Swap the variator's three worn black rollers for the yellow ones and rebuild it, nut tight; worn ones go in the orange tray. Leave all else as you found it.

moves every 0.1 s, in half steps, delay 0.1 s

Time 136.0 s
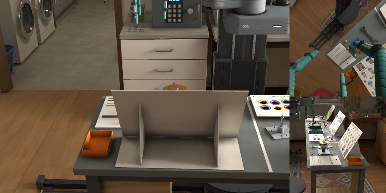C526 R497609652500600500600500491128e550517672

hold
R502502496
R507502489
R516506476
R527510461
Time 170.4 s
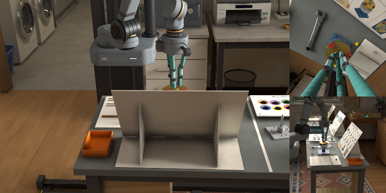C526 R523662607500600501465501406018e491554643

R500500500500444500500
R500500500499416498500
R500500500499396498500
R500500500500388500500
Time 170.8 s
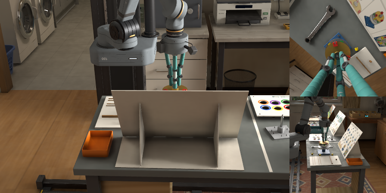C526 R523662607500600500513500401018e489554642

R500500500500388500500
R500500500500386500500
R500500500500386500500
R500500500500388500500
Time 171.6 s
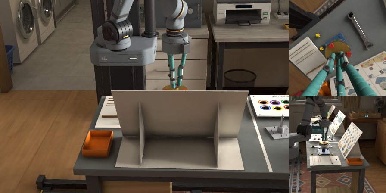C526 R523662607500600500596500528018e486555639

R500500500500386500500
R500500500500386500500
R500500500500386500500
R500500500500388500500
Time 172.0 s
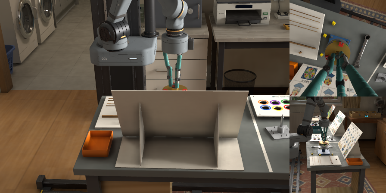C526 R523662607500600500540500592018e484556638

R500500500500386500500
R500500500500386500500
R500500500500386500500
R500500500500386500500
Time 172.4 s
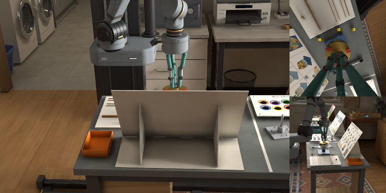C526 R523662607500600500456500590018e483556638

R500500500500388500500
R500500500500388500500
R500500500500390500500
R500500500500408500500
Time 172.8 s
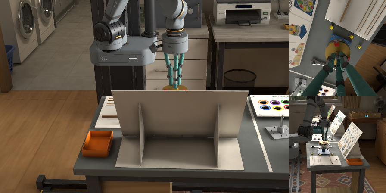C526 R523662607500600500407500536018e483557637

R500500500500432500510
R500500500500462500509
hold
hold
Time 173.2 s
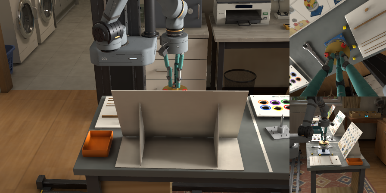C526 R523662607500600500401500483027e482557637

hold
hold
R500500500500526500500
R500500500500556500500
R500500500500584500500
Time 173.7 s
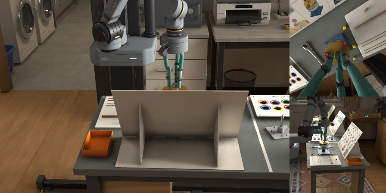C526 R523662607500600500400500497027e482557637

R500500500500604500500
R500500500500612500500
R500500500500614500500
R500500500500614500500
